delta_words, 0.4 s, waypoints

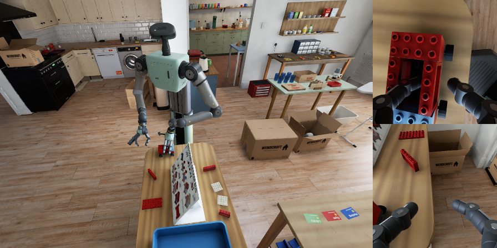R -389 964 994, 5 57 -82, -100 -3 -8, 47, tips 0 -33 144, 23 102 129, 0 31 146, -23 102 129. L -201 1021 1026, -32 94 -14, -14 10 99, 31, tips 0 27 144, 23 -96 134, 0 -22 146, -23 -96 134. Base. Camera 1883, -2 61 79, 100 3 0

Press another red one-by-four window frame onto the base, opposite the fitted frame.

R right 0 tipaway 0 open 1t500500500i500500500m500500500r500500500 L up 2 near 1 tipaway 0 open 3t500498500i500494496m500495501r500494495 B500500500
